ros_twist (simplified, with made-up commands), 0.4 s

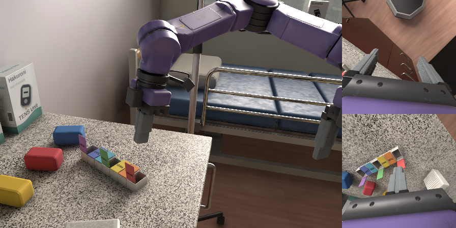R 597 -342 137, 19 5 -98, -22 98 1, 0. L 358 -31 215, 0 0 -100, 0 100 0, 94. Camera 752 189 478, -35 -82 -45, -93 37 4

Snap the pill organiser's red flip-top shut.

right_twist: {linear: {x: 0.075, y: 0.036, z: -0.024}, angular: {x: 0.02, y: -0.07, z: 0.08}}
right_gripper: {position: 0.000}
left_twist: {linear: {x: 0.000, y: 0.000, z: 0.000}, angular: {x: 0.00, y: 0.00, z: 0.00}}
left_gripper: {position: 0.094}
